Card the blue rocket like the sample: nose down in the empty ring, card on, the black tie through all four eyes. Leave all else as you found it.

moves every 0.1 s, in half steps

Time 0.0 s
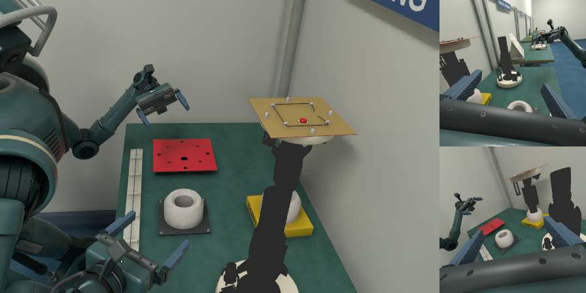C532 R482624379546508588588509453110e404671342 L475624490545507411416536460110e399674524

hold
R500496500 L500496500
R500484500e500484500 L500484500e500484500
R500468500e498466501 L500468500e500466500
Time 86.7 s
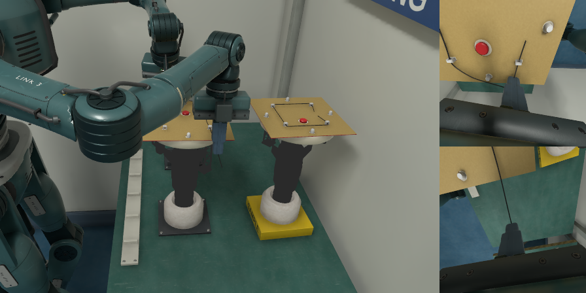C532 R508608421500599488599501515000e468560364 L475607483502596528400500505000e449549540

L495504477498482500500e509502479
L498502486498488500500
L499500496
hold
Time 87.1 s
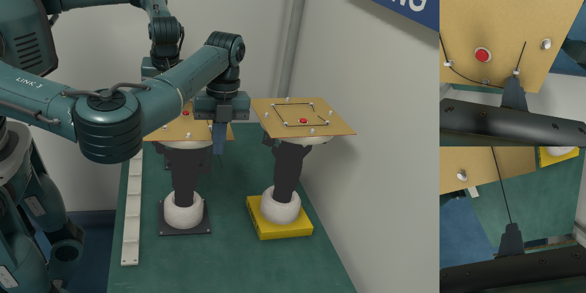C532 R508607421500599488599501515000e468561364 L474608480499596527400500497000e451550537

L500500500
hold
L500500500500500500522
hold
hold
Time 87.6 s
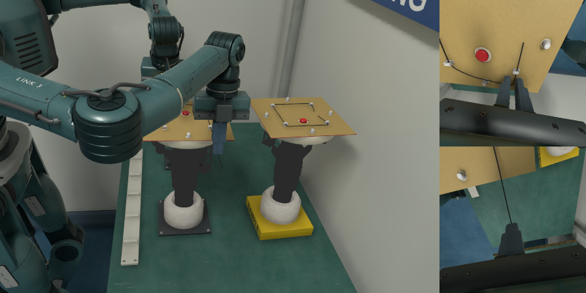C532 R508607421500599488599501515000e468561364 L474608480499596527400500497015e451550537

hold
hold
hold
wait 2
R492500501500510500500 L500492500
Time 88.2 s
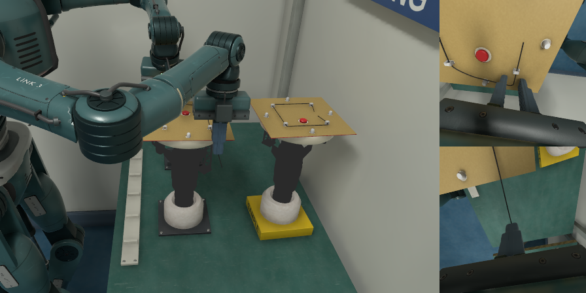C532 R507607421500599488599501514000e468561364 L474608480499596527400500497022e451550537

R479498503500524500500 L500482500500500500503
R467498505502538500500 L500474502494500499500
R461498506502548498500e496486487 L501472504486500500511
R456498508502552498500e496482487 L501478510472498498500
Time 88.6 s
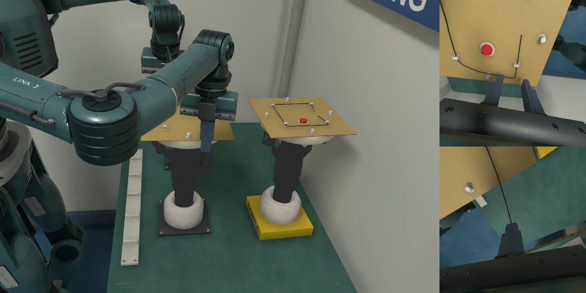C532 R500607422498599489599500484000e467560362 L474602481500598519400500497036e449548540

R456496510502552500500 L500484514462496497514
R458498514504552501500 L500488516456496496500
R459498516504552499500 L500488516454496497514
R459500518504552499500 L500486516452496497500
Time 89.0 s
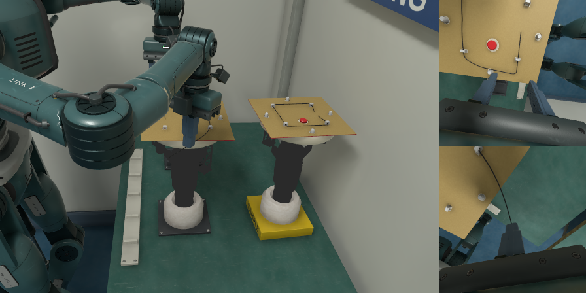C532 R491607425496600494585500447000e466560359 L474599485502599485400501493059e438553557

R458500522505552497500 L502484516452496495514
R460498526505552497500 L502482516454496495500
R461498529505552497500 L502482516454496495514
R465500533503550496500 L502482516454496495500
